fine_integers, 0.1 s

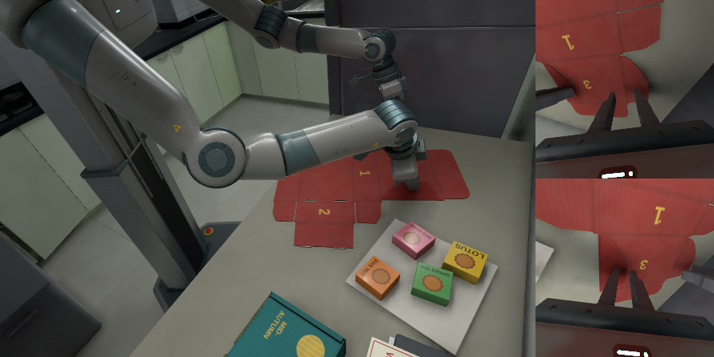R 740 -109 28, 33 33 -89, 8 92 37, 24. L 750 63 52, 27 -25 -93, 8 97 -24, 40. Base. Camera 524 -706 585, -19 74 -65, 98 10 -18
73957,-10851,2772,1986,27729,5197,2352,74981,6345,5153,699,28311,-3568,3987,0,0,0

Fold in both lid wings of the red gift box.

73655,-10775,1810,2007,27819,5191,2396,75446,10345,4039,600,28275,-4193,3987,-20,21,5
